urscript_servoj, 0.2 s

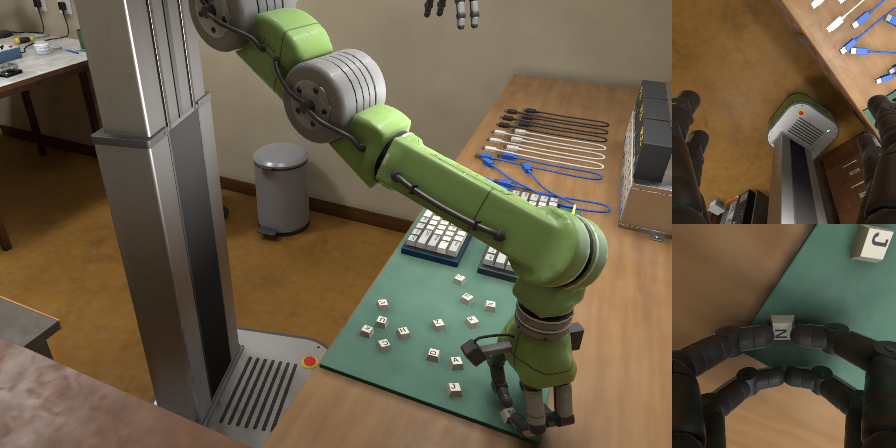R joints 27 34 13 30 156 90 13, 572 -432 813, 5 2 -100, -39 92 0, 10, tips 18 -14 131, 18 13 131, -18 7 131, -18 -7 131. L joints 39 -5 94 29 107 163 -168, 424 475 1116, 0 0 -100, 56 -83 0, 126, tips 18 74 147, 18 -74 147, -18 -74 147, -18 74 147. Torso joints 806. Base. Camera 429 -938 1378, -17 84 -52, 98 20 0
servoj([0.4637, 0.5990, 0.2304, 0.5230, 2.7212, 1.5634, 0.2354]) # right
rq_move(234) # right
set_thumb([0.018, -0.014, 0.131]) # right
set_index([0.018, 0.013, 0.131]) # right
set_middle([-0.018, 0.007, 0.131]) # right
set_ring([-0.018, -0.007, 0.131]) # right
servoj([0.6837, -0.0949, 1.6441, 0.5104, 1.8689, 2.8395, -2.9284]) # left
rq_move(0) # left
set_thumb([0.018, 0.074, 0.147]) # left
set_index([0.018, -0.074, 0.147]) # left
set_middle([-0.018, -0.074, 0.147]) # left
set_ring([-0.018, 0.074, 0.147]) # left
set_torso([0.806])
set_base([0.000, 0.000, 0.0000])

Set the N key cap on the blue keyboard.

rq_move(255) # right
set_thumb([0.018, -0.008, 0.131]) # right
set_index([0.018, 0.008, 0.131]) # right
set_middle([-0.018, 0.004, 0.130]) # right
set_ring([-0.018, -0.004, 0.130]) # right
